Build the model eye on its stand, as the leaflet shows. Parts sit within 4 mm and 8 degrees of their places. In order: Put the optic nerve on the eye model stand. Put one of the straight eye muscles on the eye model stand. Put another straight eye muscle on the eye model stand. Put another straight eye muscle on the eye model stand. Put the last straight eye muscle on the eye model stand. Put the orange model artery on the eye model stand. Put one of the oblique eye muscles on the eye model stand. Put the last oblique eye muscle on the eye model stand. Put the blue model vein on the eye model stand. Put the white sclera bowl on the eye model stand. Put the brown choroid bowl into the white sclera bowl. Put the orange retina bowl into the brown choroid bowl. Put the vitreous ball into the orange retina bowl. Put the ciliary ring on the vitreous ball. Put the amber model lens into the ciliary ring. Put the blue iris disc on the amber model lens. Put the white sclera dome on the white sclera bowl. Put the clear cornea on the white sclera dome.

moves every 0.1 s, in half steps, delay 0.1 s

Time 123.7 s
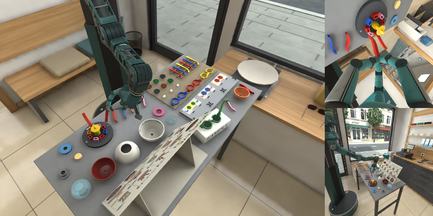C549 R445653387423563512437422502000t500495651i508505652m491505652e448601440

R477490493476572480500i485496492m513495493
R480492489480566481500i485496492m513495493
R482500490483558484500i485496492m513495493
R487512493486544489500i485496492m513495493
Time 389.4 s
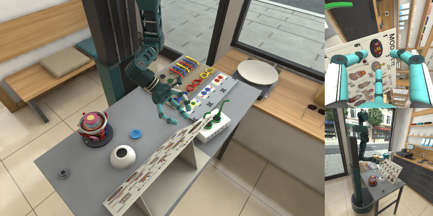C549 R522635364567518428468419450060t500462652i533519652m467519652e490619461

R505498501494492506500
hold
hold
hold
B495500500
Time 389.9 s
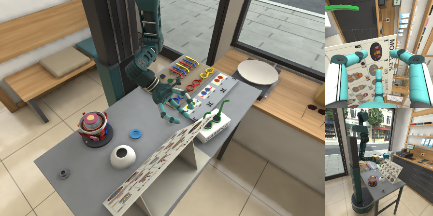C549 R522635364568518429470418451060t500462652i533519652m467519652e490619460

B485500500
B474500500
B465500500
B456500500
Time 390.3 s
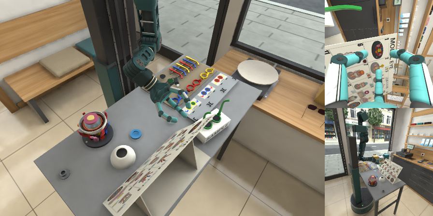C549 R517636368568518429470418451060t500462652i533519652m467519652e482619466

B448500500
B442500500
B437500500
B433500501
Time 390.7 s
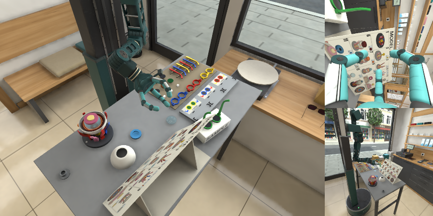C549 R498635382568518429470418451060t500462652i533519652m467519652e463619481

B431500501
B432500500
B434500500
B437500500
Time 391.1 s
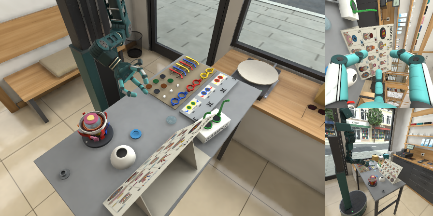C549 R472635403568517429470418451060t500462652i533519652m467519652e440619499

B442500500
B448500500
B456500500
B465500500
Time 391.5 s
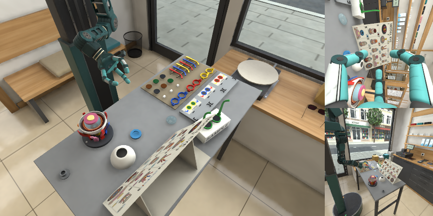C549 R455635415568517429470418451060t500462652i533519652m467519652e422619513

B475500500
B485500500
B495500499
B504500493
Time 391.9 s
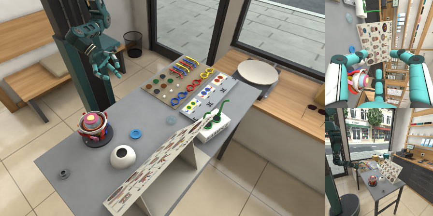C549 R447635421568517429470418451060t500462652i533519652m467519652e416619517

B510500483
B516499471
R501502497 B521499460
B526499451
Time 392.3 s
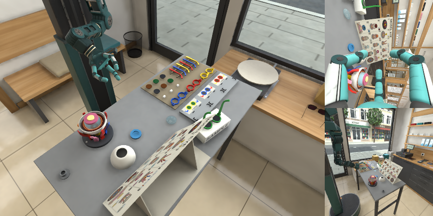C549 R446635415564517425467418453060t500462652i533519652m467519652e421619511

B531498443
R500500497 B535498435
B538497430
B540497426
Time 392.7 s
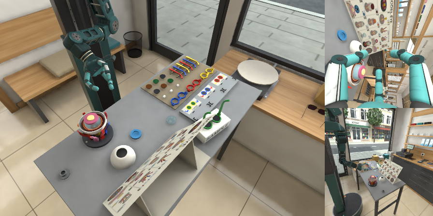C549 R440635398550517415459418459060t500462652i533519652m467519652e433619496

B542497423
B543497422
B544497420
R498500499 B543497421
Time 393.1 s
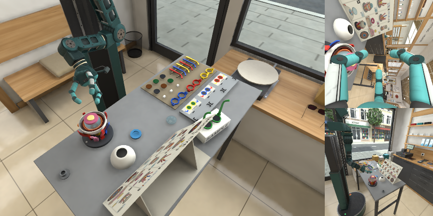C549 R427635377528517406451418470060t500462652i533519652m467519652e443620475

B540497425
B538497430
B535497437
B531498444
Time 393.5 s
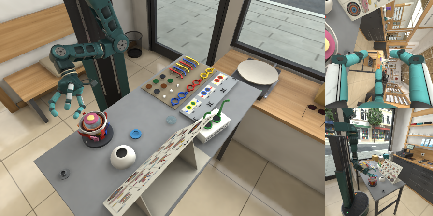C549 R410635361507518402446418482060t500462652i533519652m467519652e448620453

B526498453
B521499462
B515499472
B509499483
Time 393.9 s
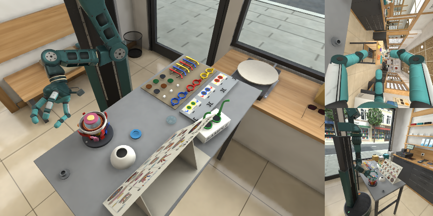C549 R399635353494518402444418489060t500462652i533519652m467519652e449620441

R502498502 B504499492
hold
hold
R502500502
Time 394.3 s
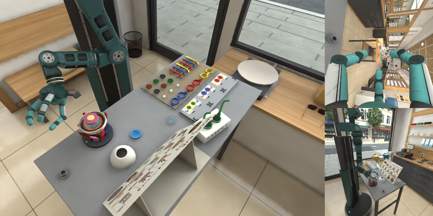C549 R397635352492517402443418490060t500462652i533519652m467519652e449620440

hold
hold
hold
hold
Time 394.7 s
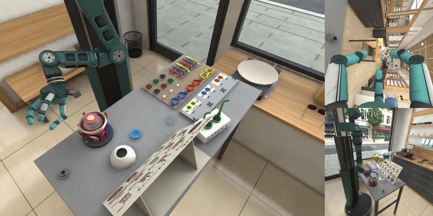C549 R397635352491518402443418490060t500462652i533519652m467519652e449619440

hold
R516506491500486508500
R536512482503470519500
R553518476503456527500
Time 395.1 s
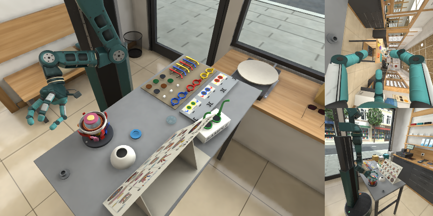C549 R400636351497518402448416486060t500462652i533519652m467519652e447620440

R568520472502446533500
R580522476501438537500
R585522481500436541500
R587522490498436540500
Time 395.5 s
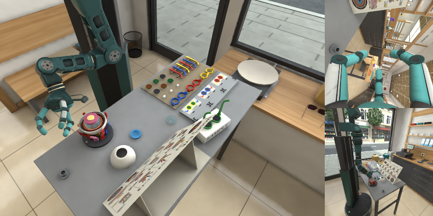C549 R419641346536524410485406469060t500462652i533519652m467519652e439621440

R590518497495434540500
R589514505495434538500
R587514512495434538500
R584512520493436539500
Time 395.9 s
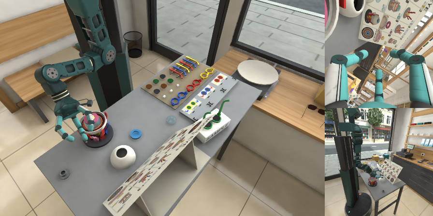C549 R439645347567536435527407476060t500462652i533519652m467519652e432622439

R579510523492436541500
R572512528490436541500
R564512528486438540500
R558516529484440540500
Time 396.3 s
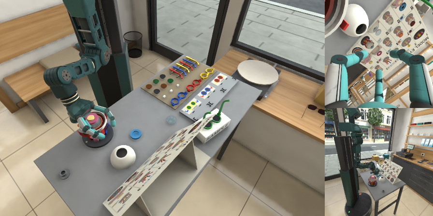C549 R455649354576555466560420504060t500462652i533519652m467519652e428623437

R553520530482438541500
R545524529480438539500
R539528530479438537500
R533534529477438536500
